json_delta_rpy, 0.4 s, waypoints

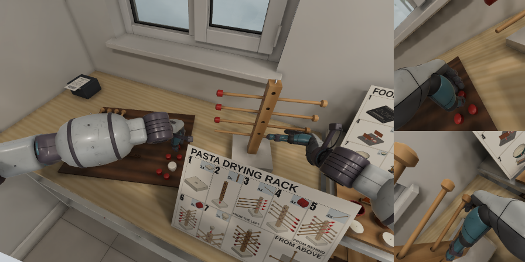R 735 -144 136, 41 83 -38, 69 -56 -46, 119, tips 21 -14 152, 30 130 153, 6 130 155. L 653 248 39, 0 1 -100, -99 -15 0, 21, tips 21 -38 153, 34 -79 154, 9 -79 154. Base. Head 17 48. Camera 190 23 685, 64 19 -74, 29 -96 0

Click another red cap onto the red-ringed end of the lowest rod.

{"right": {"position": {"x": 0.1, "y": 0.0, "z": 0.3}, "thumb": {"thumb_x": -0.1, "thumb_y": 0.1, "thumb_z": 0.3}, "index": {"index_x": -0.2, "index_y": 0.1, "index_z": 0.2}, "middle": {"middle_x": 0.1, "middle_y": -0.7, "middle_z": 0.0}}, "left": {"position": {"x": 0.8, "y": -0.1, "z": -10.2}, "rotation": {"roll": 0.0, "pitch": -0.2, "yaw": 0.0}, "grip": 0.17, "thumb": {"thumb_x": 0.2, "thumb_y": -0.2, "thumb_z": 0.0}, "index": {"index_x": 0.0, "index_y": 0.5, "index_z": 0.0}, "middle": {"middle_x": 0.0, "middle_y": 0.7, "middle_z": 0.0}}, "base": {"forward": 0.0, "left": -0.1, "turn_left": 0.0}}
